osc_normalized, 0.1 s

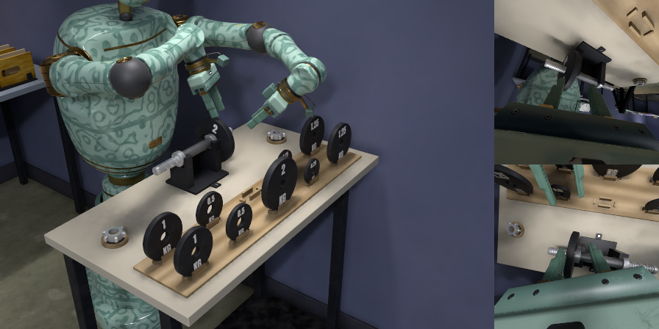R 394 18 197, 33 11 -94, 32 -95 0, 44. L 499 52 176, -68 -23 -69, 32 -95 0, 44. Base. Camera 1300 -1138 809, -50 72 -48, 83 56 -2

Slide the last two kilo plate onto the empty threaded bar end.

[0.096, -0.046, 0.008, -0.003, -0.004, 0.126, 0.20, 0.072, 0.006, 0.009, 0.005, -0.007, 0.136, 0.20, 0.000, 0.000, 0.000]
